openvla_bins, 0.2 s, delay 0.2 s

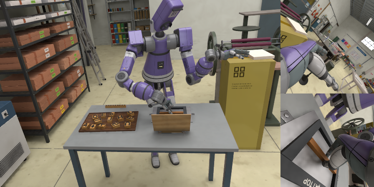R 225 134 1571, 57 78 27, 14 -42 90, 4, tips 15 32 124, 16 57 126, 7 45 63, -10 43 56. L 703 -257 1449, 78 32 -53, -62 43 -65, 96, tips 15 12 123, 21 -106 124, 4 -106 125, -13 -107 122. Base. Camera 820, -9 -90 -42

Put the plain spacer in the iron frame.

128 128 128 128 128 128 10 127 119 130 127 136 131 128 128 128 128 128 128 128 128 128 128 128 128 255 128 128 128 128 128 128 128 128 128 128 128 128 128 128 128
